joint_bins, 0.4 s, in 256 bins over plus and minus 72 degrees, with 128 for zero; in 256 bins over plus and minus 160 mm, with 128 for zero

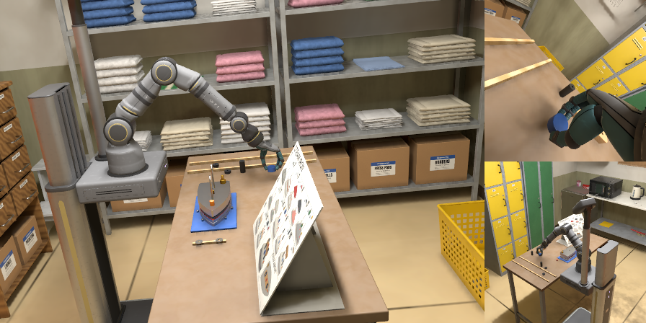R joints -5 38 -4 99 7 6 -5, 589 26 49, 0 0 -100, 100 0 0, 27, tips 12 17 104, 20 56 106, 6 56 105. Torso joints 577. Base. Camera 519 -1642 728, -2 93 -36, 100 -1 -9

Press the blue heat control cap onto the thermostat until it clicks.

175 110 158 142 130 135 103 36 128 129 128 128 128 128 128 128 128 128 128 128 128
